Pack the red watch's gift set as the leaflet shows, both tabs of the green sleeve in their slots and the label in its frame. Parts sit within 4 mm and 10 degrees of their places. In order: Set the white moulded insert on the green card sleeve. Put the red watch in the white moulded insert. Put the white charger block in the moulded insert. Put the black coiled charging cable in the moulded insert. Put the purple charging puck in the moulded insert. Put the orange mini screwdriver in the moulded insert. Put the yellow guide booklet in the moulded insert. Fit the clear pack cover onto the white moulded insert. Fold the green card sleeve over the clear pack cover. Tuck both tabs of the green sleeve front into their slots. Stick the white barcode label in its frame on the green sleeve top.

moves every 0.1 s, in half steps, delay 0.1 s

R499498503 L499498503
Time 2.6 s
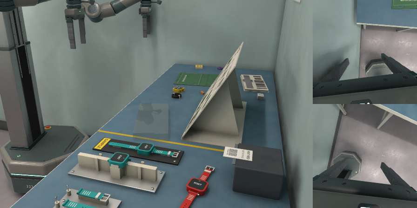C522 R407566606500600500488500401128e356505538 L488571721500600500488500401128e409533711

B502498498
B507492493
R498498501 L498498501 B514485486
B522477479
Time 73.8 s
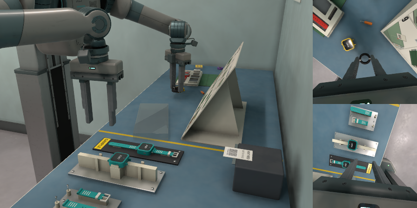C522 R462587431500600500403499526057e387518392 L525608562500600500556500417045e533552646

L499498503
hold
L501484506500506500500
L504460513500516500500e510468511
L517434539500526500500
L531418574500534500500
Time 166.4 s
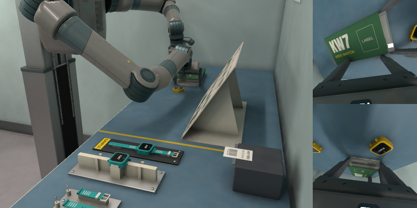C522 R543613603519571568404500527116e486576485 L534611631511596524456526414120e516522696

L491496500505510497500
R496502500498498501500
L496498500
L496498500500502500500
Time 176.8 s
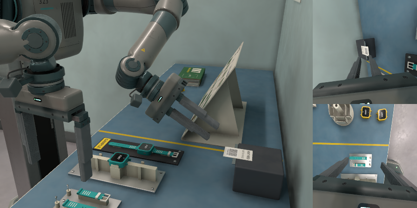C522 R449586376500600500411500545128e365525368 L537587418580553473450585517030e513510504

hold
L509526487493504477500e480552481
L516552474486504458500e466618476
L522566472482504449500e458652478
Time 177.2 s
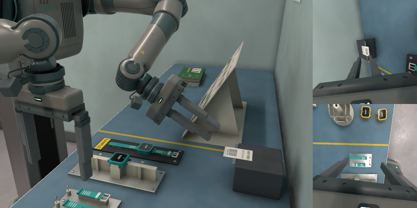C522 R449586376500600500411500545128e365525368 L538589417583548472454588516030e512511504

L527556478483504455500e464644491
R501498502 L533534486488502470500e478606504
L535518490494502483500e488578512
L531506491e495550513
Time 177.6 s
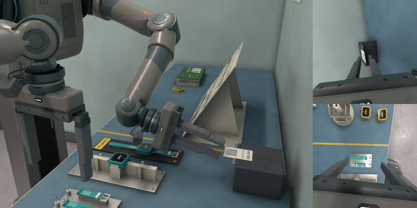C522 R450586376500600500411500545128e365526368 L543598413591526468476597509030e507533502

L524502495499502498470e501532511
L514500497e501520506
hold
hold
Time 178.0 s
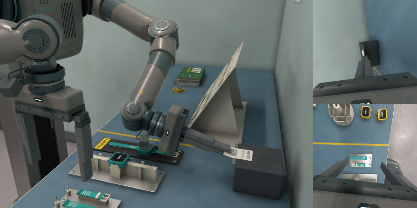C522 R449586376500600500411500545128e365526368 L547598411591524467478597508000e507539504

hold
L503498501
L501488502502500504500
L497472504505500511500
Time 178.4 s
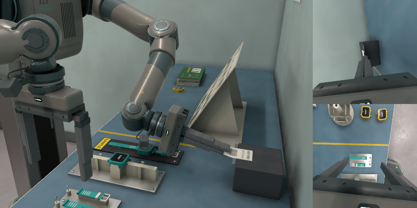C522 R449586376500600500411500545128e365526368 L547598411591524467478597508000e507539504

L492454506507500519500
L484442508509500529500
L480442510511500532500
L484456508509500527500
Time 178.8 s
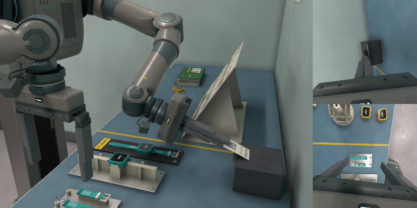C522 R450586376500600500411500545128e365526368 L546591412588535468467594512000e511533506

hold
L495490504
hold
L499496503
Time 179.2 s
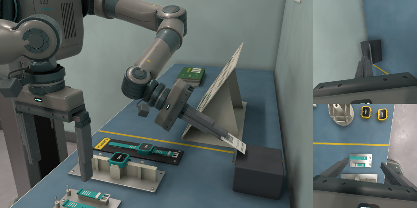C522 R450587376500600500411500545128e365526368 L544588412584544469459590515000e514527508

hold
L497480504500502500500
L495448504500506500500e512464507
L493410508500510500500e525434519
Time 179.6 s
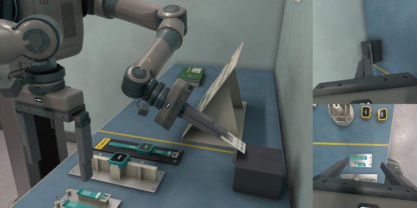C522 R450587376500600500411500545128e365526368 L544586412584544469459590515000e514527508

L492382515500514500500e537416535
Re502498499 L494364529500518500500e545404552
L498354546500518500500e553400572
R507496514505504497460 L505350571500520500500e557392595
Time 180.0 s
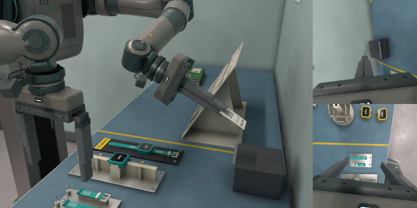C522 R450587376500600500411500545128e365526368 L543568415582544462460590519000e520515513

R520496537514510491460 L511356597500520500500e561394622
R538500570523516487460 L523372625500522500500
R561498604529522482500 L531388647500524500500
R576502630534524479500 L538412666500524500500e558438712
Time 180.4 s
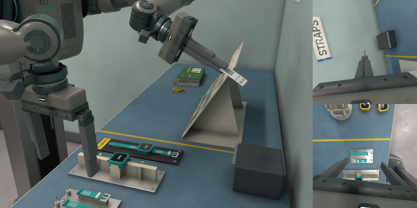C522 R453587382505600508413500550128e366526368 L545546430576544453463590523000e530497532

R586502645537526475500 L544432679500524500500e545458731
R586502650537528471460 L547450684500524500500e526474743
R587504651538530468460 L549466683500522500500e509494753
R584504646537530466471 L549476679500522500500e487510749
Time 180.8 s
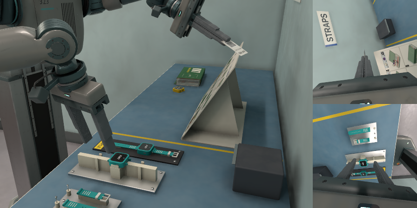C522 R467587405520595525422500562055e370531368 L552535458569544443466590528000e538489568

R579502635535528467500 L549486674500522500500e466522746
R567500614532526469500 L546492664500520500500e449528729
R549498587528524471500 L544496654500520500500e434532708
R532498558522518476500 L539498639500518500500e427532680
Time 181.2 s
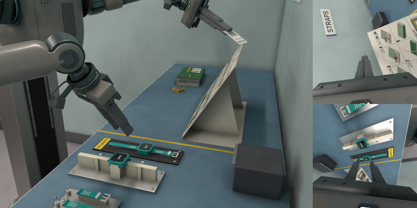C522 R479588426541584537433500574040e373539370 L560532486562544435470590532000e534491608

L535500623500516500500e427530651
L525498592500512500500
R501498502503502496500 L515498555
L507500523
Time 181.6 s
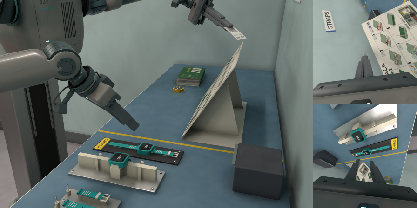C522 R482588431550577540437500578040e371542371 L565532505556544430473590534000e522496635

hold
hold
hold
hold
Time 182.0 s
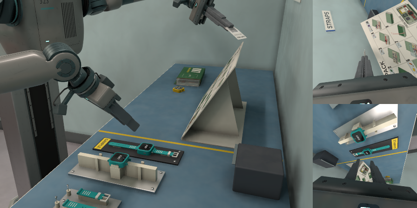C522 R482588431550576540438500578040e370543371 L566533506556544429473590535000e520496638

hold
hold
L497498499
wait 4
B500500507
B499500518
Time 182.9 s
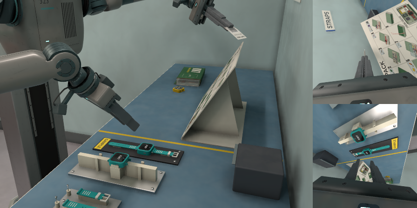C522 R482588431550576540438500578040e370542371 L566533506556544430473590535000e520496638

B498500532
R497498504 B497500544
B496500556
B495500565
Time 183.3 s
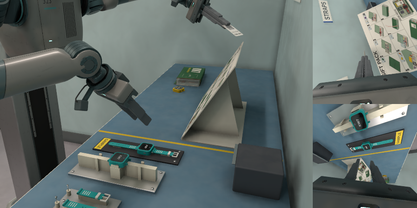C522 R492588442546576546430500571040e383542371 L567533525563544436469590532000e510496649

B495500571
B495501576
B495501578
B495500578
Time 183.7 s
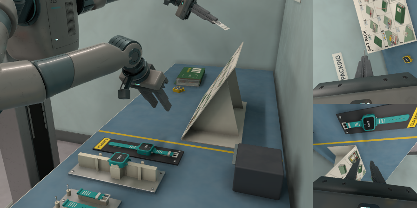C522 R507588467535576554416499555040e414542374 L563533565575544450464590525000e483496673

B495500575
B495500570
B496500562
B497500552
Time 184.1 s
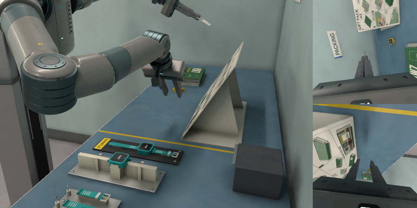C522 R517588496523577560407500536040e447542385 L551533603584544467459590516000e448496692

B498500541
B498500529
B499500515
hold
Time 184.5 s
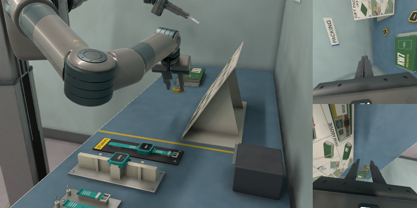C522 R519588511516577562403500525040e465543395 L542533621587544477458590512000e427496698

hold
hold
hold
hold
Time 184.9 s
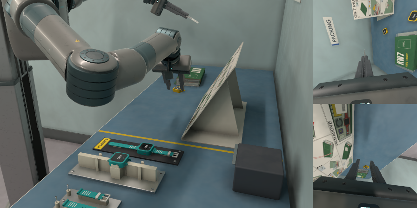C522 R519588511516576562403500525040e465542395 L542533621587544477458590512000e426496699

R507492523 L499524498
R515486550 L502556495
R531486592 L504604494
R543492621 L506636495500502500500
R551496646500502500500 L505660496
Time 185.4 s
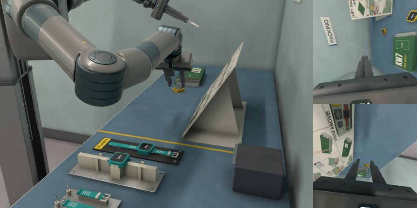C522 R522587517516576563403500525040e471545400 L542540620587544477458590512000e427500699

R553496655 L502668495e529584491
R553496659 L499670494500502500500e530588488
R554496658 L498668492e530592483
R553498656499502498500 L500660491500502500500e527590482
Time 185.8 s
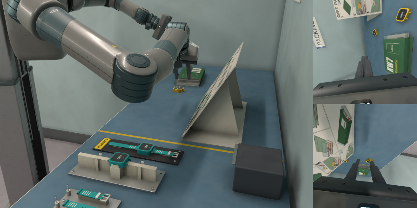C522 R530587541516577562403499526040e487551422 L543567619587544476458590512000e432513698

R553496656 L500644491e525586479
R553498656 L501612493e520568481
R554498658501502497500 L501578493e515548486
R553498656 L500544496e511528490
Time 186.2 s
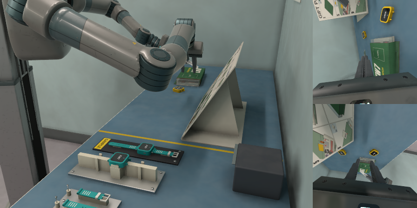C522 R539587567516577562403499526040e499552447 L544591618586544475458590512000e436527695

R553496656501504497500 Le508514494
R555496655 L499506498500500500500
R554498654
R552504644
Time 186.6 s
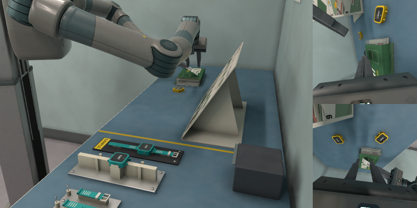C522 R548587593517577562404499527040e505550474 L544597618586544475458590512000e437531694

R545512625
R530526585
R516536543
R508530512
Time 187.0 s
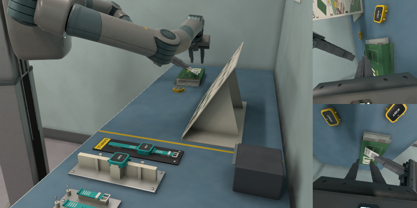C522 R555589615517577561404499527040e505546498 L544597618586544475458590512000e437531694

hold
hold
hold
hold
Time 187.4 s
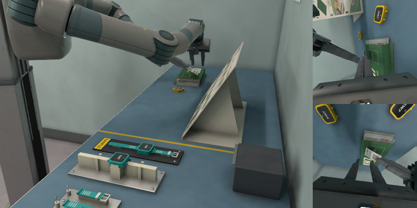C522 R557592617518577562404500528040e504547501 L544597618586544475458590512000e437531694

hold
hold
R496498497
hold
L498496496
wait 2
R493520503500500500460 L490508503498500492500
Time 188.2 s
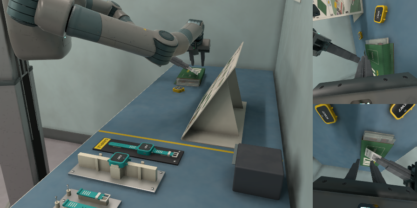C522 R557593617518577562404500528040e504547500 L544597618586544475458590512000e437531694

R488540508 L482518509495500485500
R486556509 L480528510495500480500
R491554504 L486526507495500480500
R496544500 L491518500496500487500
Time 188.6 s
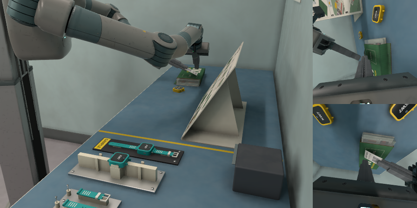C522 R555598618518577562404500528000e502550502 L543600619589538475463592510000e433536694

R498534496 L496510497
R498522496 L498504496498500496500
R497516499 L498500496499500498515
hold
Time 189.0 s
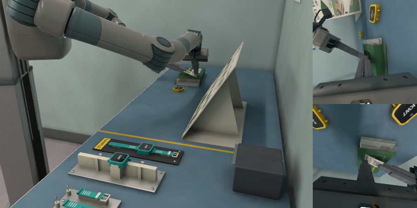C522 R555605618518577562404500528000e501553502 L542602619591533474469595509000e431541693

R497504499
hold
R498500496 L497496499
R498502496 L489494501
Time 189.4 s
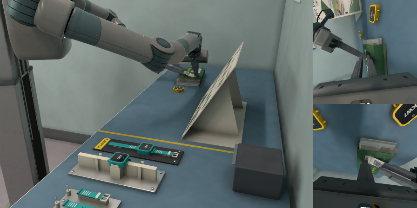C522 R555606619518577562404500528000e500554503 L542603619591532474469595508015e430541693

L482490504
R498502496 L472488507
R498504496 L468484507
R498506496 L461480510501500502500
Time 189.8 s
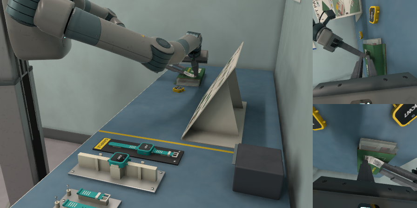C522 R555606618518576562404500528000e500554502 L540602620591532474469595508015e429540694

R498504496 L456474510502500504500
R496498497 L449468514503500505500
R495492498 L444462514503500505515
R481488502 L444454514503500507500
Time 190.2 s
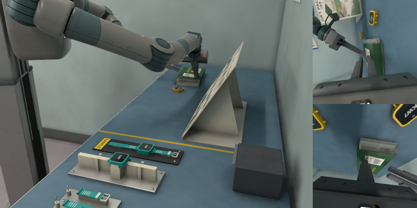C522 R555606618518576562404500528000e500554502 L533598622590534474467594509015e423537697

R468486507 L446448513502500508525
R456490510 L452448510502502508500
R455502508 L456456510502502508500
R466510508 L466464508503500507500
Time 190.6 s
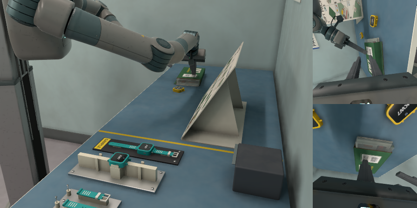C522 R551605620518577562404500528000e501554502 L524591625589538475463592510041e415529701

R479514503 L476470505503500505500
L485478501
R493504499 L489488501
R495492498
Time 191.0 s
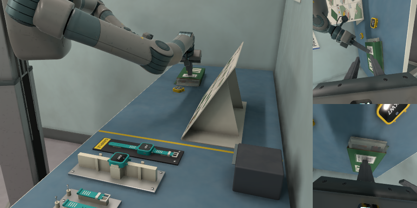C522 R547606621519576562404501528000e500556501 L520586626587542475460591512040e411525703

R497474499499498503540
R507442497499498503540
R517412494500500500540
R523396489500500500522
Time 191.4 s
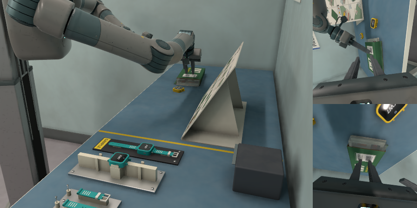C522 R547603621517577562404500528038e501554501 L519586626587542475460591511040e410524703

R527400487
R520428490
R511460495
hold
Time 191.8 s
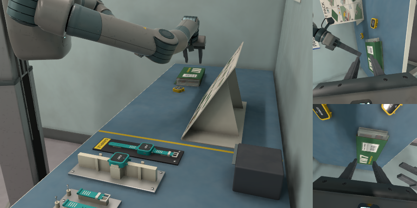C522 R552588619517577562404500528060e504546501 L519585626587542475460591512040e410524703

hold
hold
hold
hold
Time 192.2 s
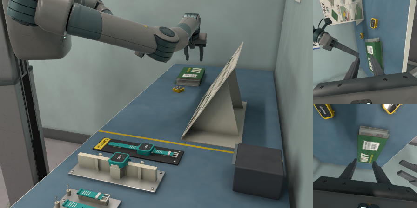C522 R552586619517577562404500528060e505544501 L519586626587542475460591512040e410524703

hold
R498498496
hold
hold
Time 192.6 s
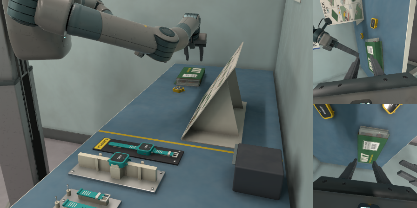C522 R552586619517577562404500528060e505545501 L519586626587542475460591512040e410524703

hold
hold
hold
hold
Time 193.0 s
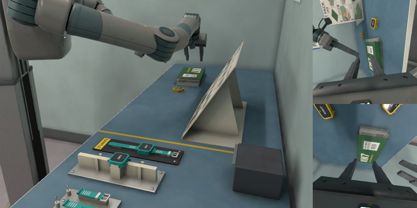C522 R552586619517577562404500528060e505545501 L519586626587542475460591512040e410524703

done
